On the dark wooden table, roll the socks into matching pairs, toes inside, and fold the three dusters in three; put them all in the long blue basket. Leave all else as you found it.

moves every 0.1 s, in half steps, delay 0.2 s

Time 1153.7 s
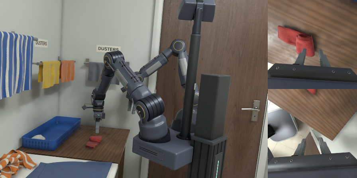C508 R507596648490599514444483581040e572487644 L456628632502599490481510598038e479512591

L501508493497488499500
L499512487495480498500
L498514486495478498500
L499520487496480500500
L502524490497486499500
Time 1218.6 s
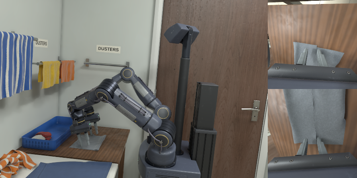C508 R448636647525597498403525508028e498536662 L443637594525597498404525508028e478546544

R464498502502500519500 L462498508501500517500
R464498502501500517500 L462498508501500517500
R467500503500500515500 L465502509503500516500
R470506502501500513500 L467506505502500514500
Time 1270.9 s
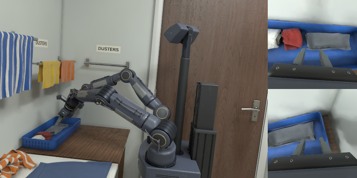C508 R398618688448585505523509597044e499537667 L395618635447583519521492597044e476556565

R514474498496520506500 L518474501476512515500
R514474498497520508500 L518474501477512517500
R516474497497522508500 L518474501477512517500e514484512
R517474499497522508500 L520474500478514514500e513484510
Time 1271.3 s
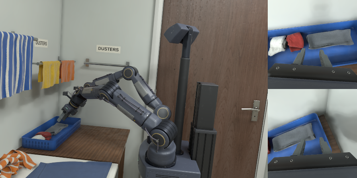C508 R401613688445583510536513592044e503532663 L398613636440579510530511595044e480551568

R514474498497520508500 L518474501478514514500
R514476498497520508500 L518474501477512517500
R516474497497522508500 L518474501477512517500
R516474497497522508500 L518474501476512515500
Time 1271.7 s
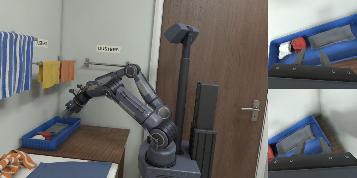C508 R403609688443581515547517586044e505529660 L401609636434575505536527589044e482548569

R514474498497520508500 L515476500478512514500
R511476500496520510500 L514476496480510515500
R508476499495518513500 L510474493483508516500
R506478499493516518500 L506478489485504515500
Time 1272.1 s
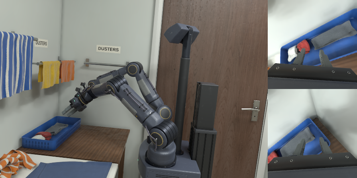C508 R406604688441578522558523578044e508525654 L404604637426567499540545580044e487544572

R506478499492514521500 L504480490484504513500
R506480499491514524500 L503478488485504515500
R506478498491512525500 L505478487487504514500
R504478500491512525500 L504478485487502514500
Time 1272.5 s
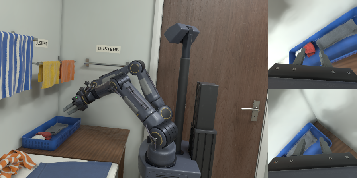C508 R407600689434571525563535569044e512522651 L405600635419559495537558572044e490541574

R504478500491512525500 L503478488487502514500
R504478500491510525500 L504480490487504516500
R507478501492510527500 L503478488487504516500
R507478501492512527500 L503478488487504516500
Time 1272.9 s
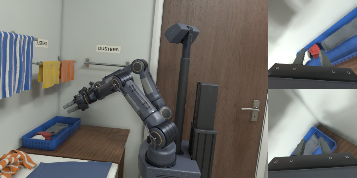C508 R408595689423558527560552560044e516520651 L405596632413548491532569565044e494537575

R506478499490512528500 L504476490487502516500
R506478499490510528500 L505480487487502514500
R507478501491510525500 L504478490487502514500
R506484499496506517500 L503486492491502510500
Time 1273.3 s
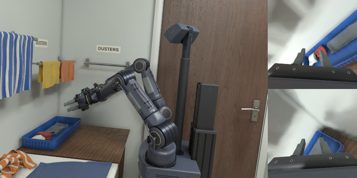C508 R409591690415544530553567552044e519519653 L406591630408537490525578557044e497535576

R503492497499502507500
L503498497
hold
R501496497501500502500 L503496497498500501500
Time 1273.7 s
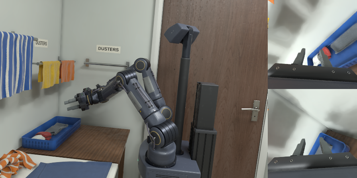C508 R409590690413538531549572549044e520518653 L406590630406532489522581554044e498535576

R504490498498504510500 L502490495494502507500
R506484499493508520500 L503484492490502513500e502498499
R509478501489510526500 L506478489487504516500
R510476502490510528500 L505478487487504516500
R509476501490508528500 L506476489487504516500
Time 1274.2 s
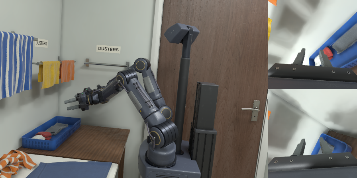C508 R410588690412533533546576546044e520518654 L406588629405528489519584551044e498534577

R509476501490508528500 L504478490487502514500
R507476501491508530500 L504478490487502514500
R510478502491508530500 L506480489487504516500
R510478502490506528500 L506478489487504516500
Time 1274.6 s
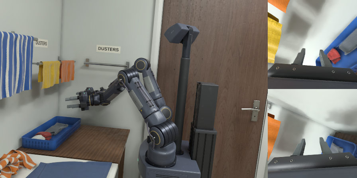C508 R411583691409516538530588537044e519519656 L407583627402515489509591541044e501533577

R512476502488506529500 L506478489486504517500
R510478502491506530500 L506476489487504516500
R509478501491506530500 L506478493487504516500
R504476500491504530500 L503474501486504519500
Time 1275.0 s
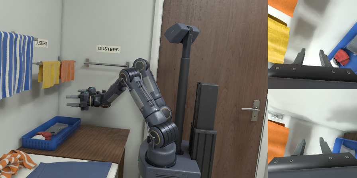C508 R413579692409502541515594530044e518520657 L408580625400504491501594533044e502532577

R503474501493500529500 L500474511487504521500
R497472499494494527500 L497472519488504523500
R496470500496490526500 L494472527487504525500
R492470497497486528500 L494470533488504527500
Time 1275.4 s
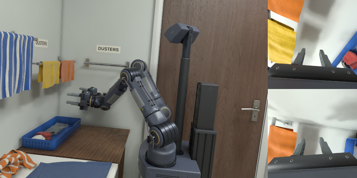C508 R414574692411484543493597523044e514523659 L408574626401489495488596524044e503533580

R493472499497486528500 L494470533488504527500
R495470498497484528500 L494470533488504527500
R495468498498482525500 L494472531488504527500
R495470498498480525500 L496472532488502527500
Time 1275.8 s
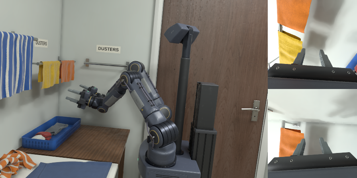C508 R412570692412470537476595519044e511525661 L406569632404472499472595517044e503537586

R495470498498480527500 L496472532488502527500
R495472498498480525500 L496472532489502526500
R497474497499482522500 L497474528491502524500
R499480498499484518500 L498480520493502518500
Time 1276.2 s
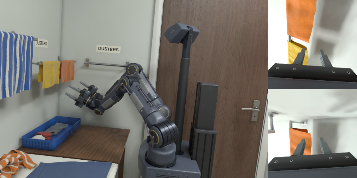C508 R411564692415455526457589513044e507528664 L405564639411455504455589509044e501543592

R501488497500488515500 L501488513496502515500
R501492497500492511500 L502494504498500510500
R501494497501494506500 L502496499501498506500
R502496499502496504500 L501496497
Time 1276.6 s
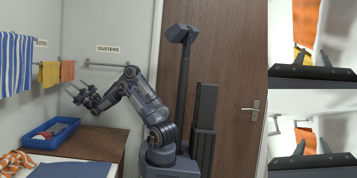C508 R410560692419443517443582506044e504532667 L404560644419442508442582505044e500550596

hold
hold
hold
hold
